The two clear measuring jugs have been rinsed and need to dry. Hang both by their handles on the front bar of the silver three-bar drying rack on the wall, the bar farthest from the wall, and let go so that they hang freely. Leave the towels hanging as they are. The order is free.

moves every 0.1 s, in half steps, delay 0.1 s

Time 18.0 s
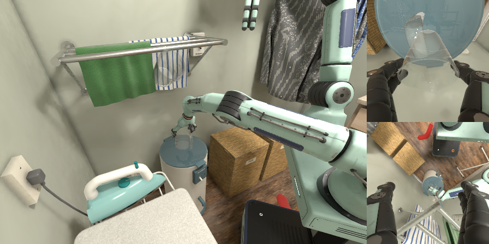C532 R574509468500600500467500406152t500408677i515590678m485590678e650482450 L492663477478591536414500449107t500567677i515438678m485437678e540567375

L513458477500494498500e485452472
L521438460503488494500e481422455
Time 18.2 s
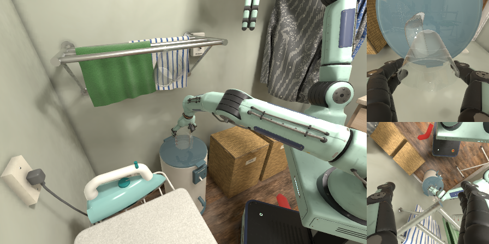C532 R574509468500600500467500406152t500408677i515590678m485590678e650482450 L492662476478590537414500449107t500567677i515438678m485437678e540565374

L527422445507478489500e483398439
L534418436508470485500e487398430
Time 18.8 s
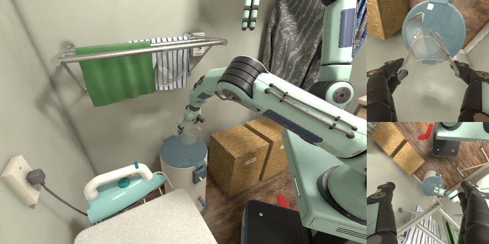C532 R574510468500600500467500406152t500408677i515590678m485590678e650482450 L502637458479590539436517425107t500567677i515438678m485438678e537534354

L541408432518434466500
L540410438518434466500
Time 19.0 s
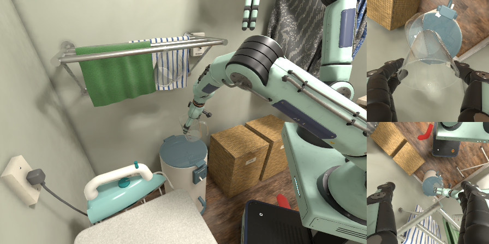C532 R574509468500600500467500406152t500408677i515590678m485590678e650482450 L507627450480589540457529414107t500567676i515438678m485438678e540523346

L539412444518434468500
L537412448518434468500
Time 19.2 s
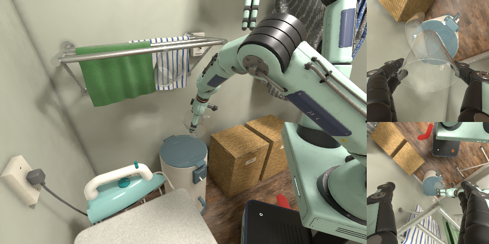C532 R574509468500600500467500406152t500408677i515590678m485590678e650482451 L511618444480589542483539410107t500567676i515438678m485438678e544513339

L534412452518436468500
L534412452518436468500
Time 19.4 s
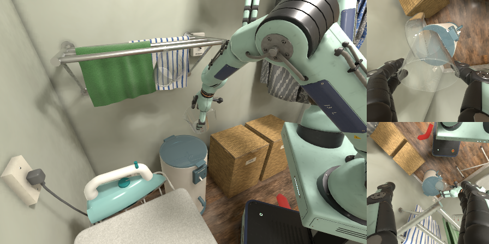C532 R574509468500600500467500406152t500408677i515590678m485590678e650482451 L515608438480588544510546412107t500567676i515438678m485438678e550505332

L534412454518434468500e556446440
L533410458518434468500
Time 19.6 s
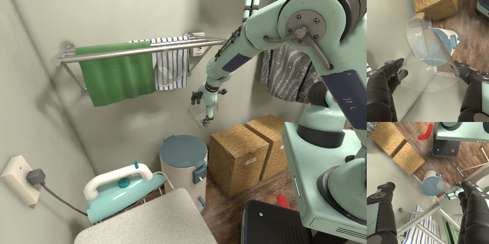C532 R574509468500600500467500406152t500408677i515590678m485590678e650482450 L518599433479587545535549421107t500567676i515438678m485438678e556498326

L533408462518436468500
L535402464520436468500
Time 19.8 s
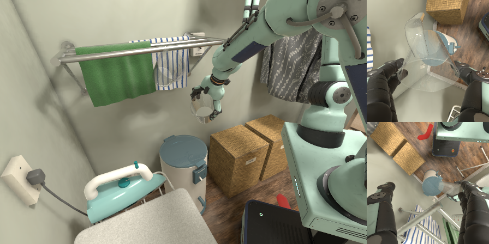C532 R574509468500600500467500406152t500408677i515590678m485590678e650482451 L522590428478586545559549436107t500567676i515438678m485438678e562493319

L534396466520434468500
L534390466520434468500
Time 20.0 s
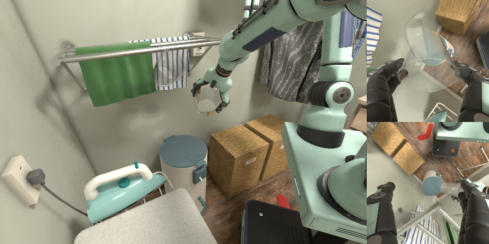C532 R574509468500600500467500406152t500408677i515590678m485590678e650482451 L525580424477585546577545456107t500567676i515438678m485438678e570488314

L534384470518434468500
L531376474518436468500
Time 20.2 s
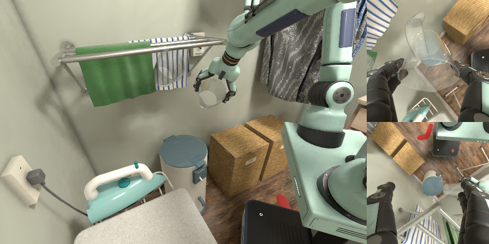C532 R574509468500600500467500406152t500408677i515590678m485590678e650482450 L529568420475585547590538480107t500567676i515438678m485438678e578484308

L529368481518440472500
L525364491515448476500
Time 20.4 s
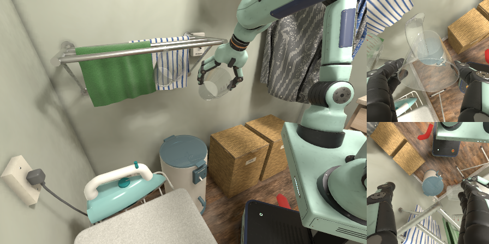C532 R574509468500600500467500406152t500408677i515590678m485590678e650482450 L532555417474585546596528504107t500567676i515438678m485438678e584482304

L520370500512462481500
L511390511507476489500
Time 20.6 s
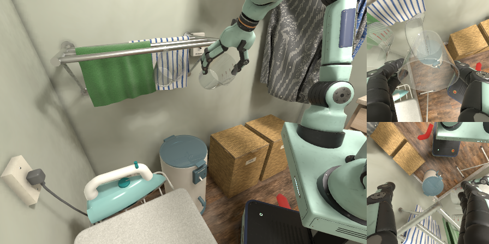C532 R574509468500600500467500406152t500408677i515590678m485590678e650482450 L535541416472584546595518525107t500567676i515438678m485438678e589481302

L504418517503488494500
L498450518
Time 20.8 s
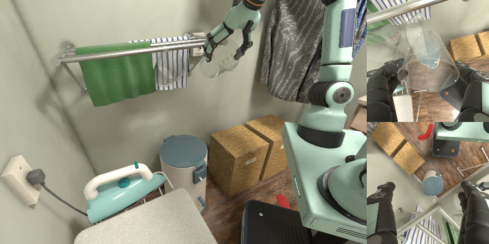C532 R574509468500600500467500406152t500408677i515590678m485590678e650482450 L536529417471584546593513534107t500567676i515438678m485438678e589480303

L497476512
L500490504
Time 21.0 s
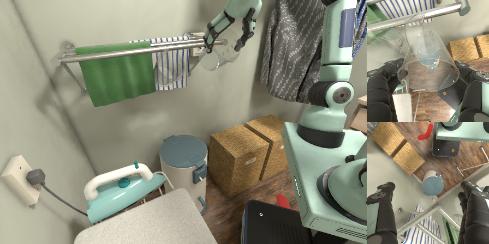C532 R574509468500600500467500406152t500408677i515590678m485590678e650482450 L536523418472585545592512536107t500567676i515438678m485438678e588480306

hold
L500498500502500500500
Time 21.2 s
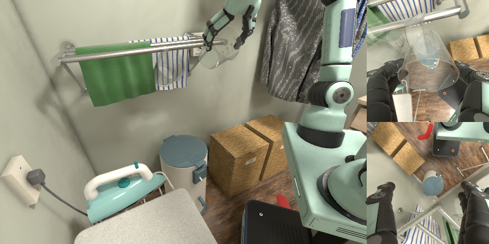C532 R574509468500600500467500406152t500408677i515590678m485590678e650482450 L536522419472585545593512536107t500567676i515438678m485438678e588481306

hold
hold
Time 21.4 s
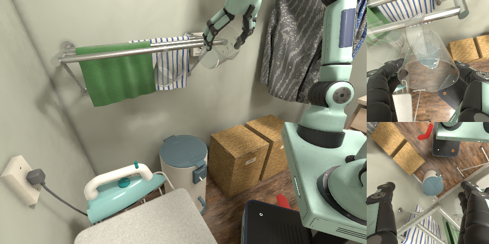C532 R574509468500600500467500406152t500408677i515590678m485590678e650482450 L536522419472584545593512536107t500567676i515438678m485438678e588481306

L497502506
L494506513
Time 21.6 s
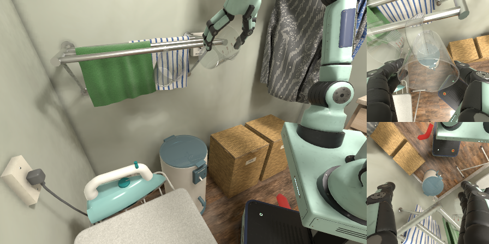C532 R574509468500600500467500406152t500408677i515590678m485590678e650482450 L536522419472584546593512536107t500567676i515438678m485438678e588481306

L489512527502498500500
L485518536
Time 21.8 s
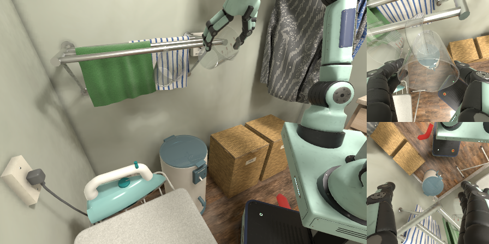C532 R574509468500600500467500406152t500408677i515590678m485590678e650482450 L535523420472584546593512536107t500567676i515438678m485438678e587481307

L483524540
L481528540
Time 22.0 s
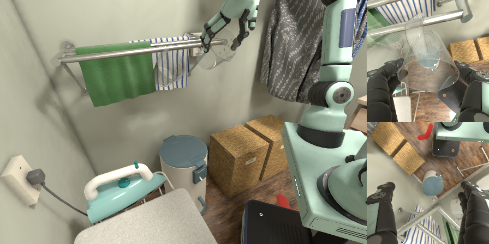C532 R574509468500600500467500406152t500408677i515590678m485590678e650482450 L534525424471584546592511537107t500567676i515438678m485438678e586481311

L481530542
L480532544
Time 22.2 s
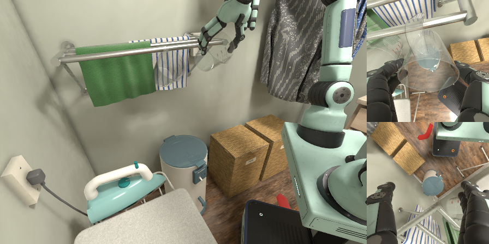C532 R574509468500600500467500406152t500408677i515590678m485590678e650482450 L532528429471584546592511537107t500567676i515438678m485438678e583482315

L478534544
L478536544
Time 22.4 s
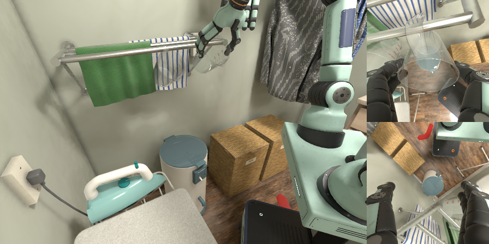C532 R574509468500600500467500406152t500408677i515590678m485590678e650482450 L530532433471584546592511537107t500567676i515438678m485438678e581483319

L481534540
L483530536
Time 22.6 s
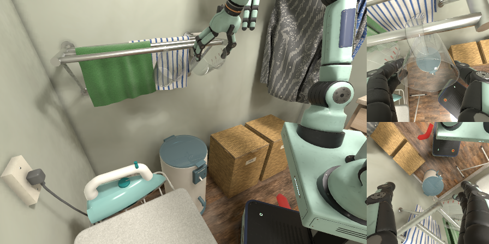C532 R574509468500600500467500406152t500408677i515590678m485590678e650482450 L527536438471584546592511537107t500567676i515438678m485438678e578485323

L486526529e479514524
L489520521
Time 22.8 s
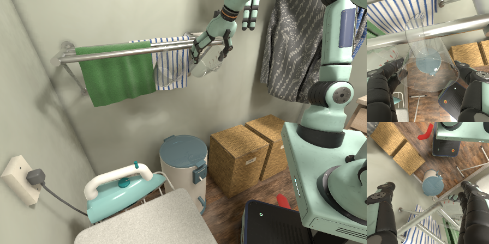C532 R574509468500600500467500406152t500408677i515590678m485590678e650482450 L525539442471584546592511537107t500567676i515438678m485438678e576486327

L493512511
L497506506
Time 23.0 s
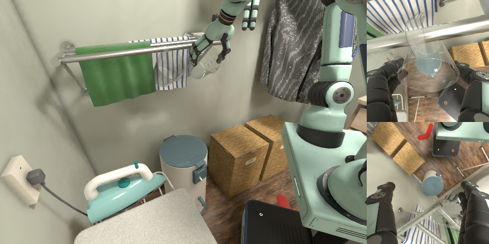C532 R574509468500600500467500406152t500408677i515590678m485590678e650482450 L524542445471584546592511537107t500567676i515438678m485438678e574488329

hold
hold
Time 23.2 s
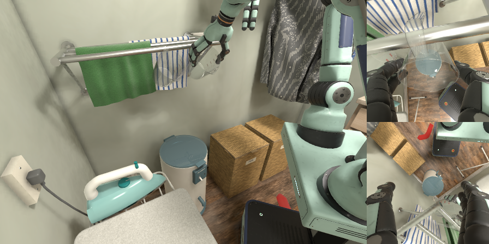C532 R574509468500600500467500406152t500408677i515590678m485590678e650482450 L524542445471584546592511537107t500567676i515438678m485438678e574488330

hold
L500504502t500489501i500511500m500512500
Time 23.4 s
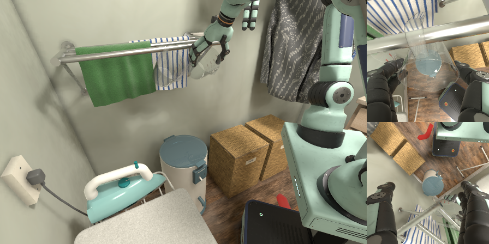C532 R574509468500600500467500406152t500408677i515590678m485590678e650482450 L524543446471584546592511537107t500567676i515438678m485438678e574488330

L498504504t500499500i500500501m500500501
L500502500t500501500i500499500m500499500
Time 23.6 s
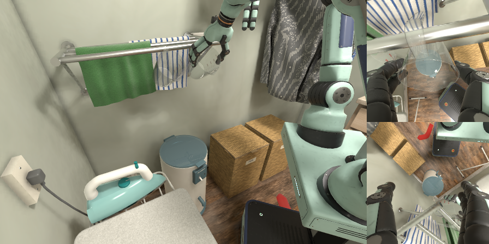C532 R574509468500600500467500406152t500408677i515590678m485590678e650482450 L524543446471584546592511537108t500568676i515438678m485437678e574488330

L500500496
L503496494i500500499m500500499
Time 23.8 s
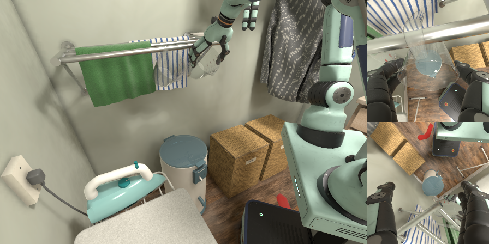C532 R574509468500600500467500406152t500408677i515590678m485590678e650482450 L524543446471584546592511537111t500569676i515436678m485435678e574488330

L503496494t500501500i500499500m500499500
L505494493t500504500i500495500m500495500
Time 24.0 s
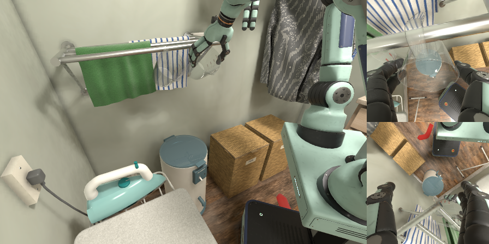C532 R574509468500600500467500406152t500408677i515590678m485590678e650482451 L524543445471584546592511537111t500569676i515435678m485435677e574488329

L505490489t500509500i500490500m500490500
L511484479t500510500i500489500m500489500
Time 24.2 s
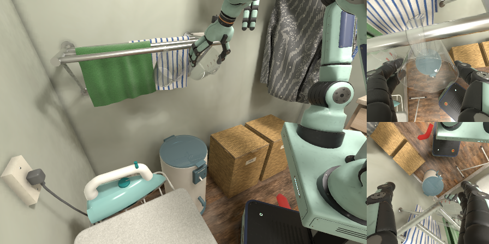C532 R574509468500600500467500406152t500408677i515590678m485590678e650482450 L524542444471584546592511537117t500572676i515433678m485432678e574488329

L514478467t500506500i500489500m500489500
L522472456t500505500i500492500m500492500
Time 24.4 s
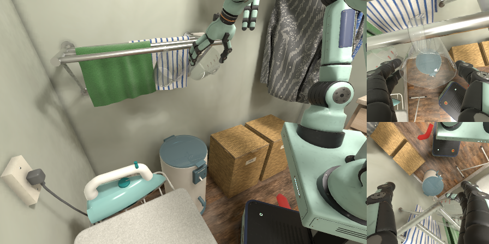C532 R574509468500600500467500406152t500408677i515590678m485590678e650482450 L526540442471584546592511537131t500579676i515425678m485424678e575487327

L527468445t500504500
L530468435
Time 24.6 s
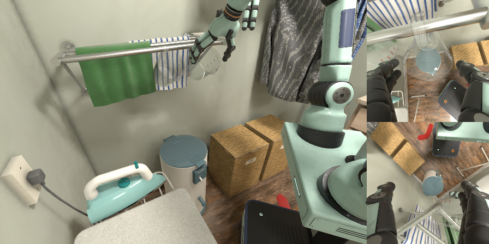C532 R574509468500600500467500406152t500408677i515590678m485590678e650482450 L528537437471584546592511537139t500581676i515420678m485419678e578485322

L533470428
L533474430
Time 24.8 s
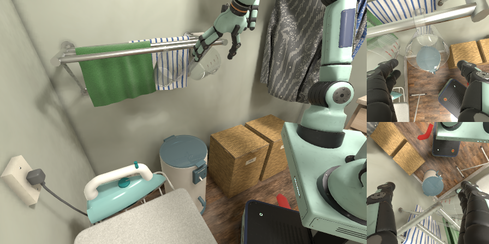C532 R574509468500600500467500406152t500408677i515590678m485590678e650482451 L531534429471584547592512537142t500583676i515419678m485418678e581483316

L530478439
L522484456
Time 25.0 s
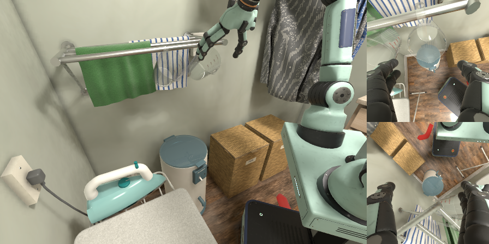C532 R574509468500600500467500406152t500408677i515590678m485590678e650482450 L535531422471583547592512537142t500583676i515419678m485418678e586481308

L513492473
L505498489
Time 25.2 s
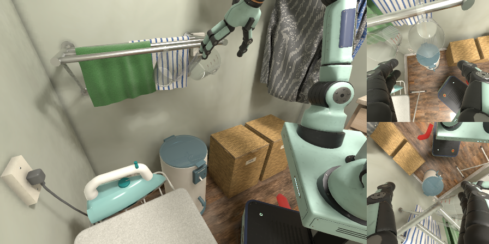C532 R574509468500600500467500406152t500408677i515590678m485590678e650482450 L537529418471584547592511537142t500584676i515419678m485418678e589481303

hold
hold
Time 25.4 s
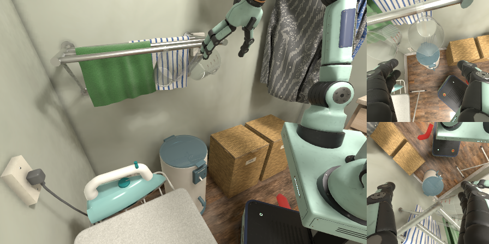C532 R574509468500600500467500406152t500408677i515590678m485590678e650482451 L537529417471584546592511537142t500584676i515419678m485418678e590480302

hold
hold
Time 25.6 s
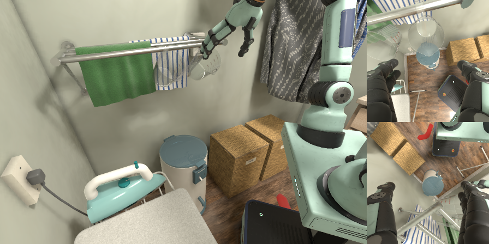C532 R574509468500600500467500406152t500408677i515590678m485590678e650482450 L537529417471584546592511537142t500584676i515419678m485418678e590480302

hold
hold
